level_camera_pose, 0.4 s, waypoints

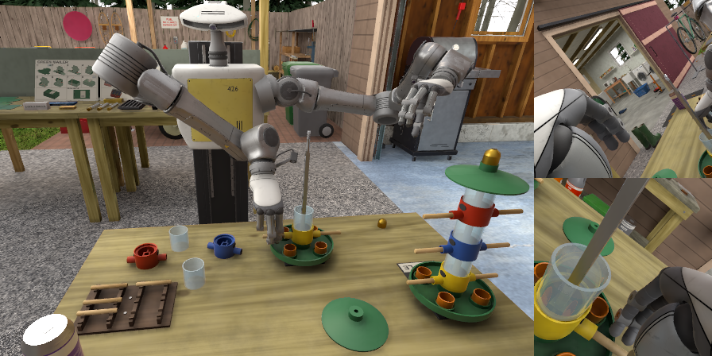R 18 449 665, 0 100 0, 13 0 -99, 20, tips 15 31 134, 26 68 136, 7 68 135, -11 45 64. L 355 201 771, -34 87 -37, 59 50 64, 66, tips 12 -10 134, 25 -92 136, 7 -92 135, -11 -44 72. Base. Camera 513, 1 41 91, 100 -1 0
R505612416500600500513500401020t500500500i500500500m500500500r500500500 L589550443466587463559550564066t500500500i500500500m500500500r500500500 B500500500

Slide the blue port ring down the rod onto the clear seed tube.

R499606416500600500513500401022i500501500m500501500r500498506 Lr500500499
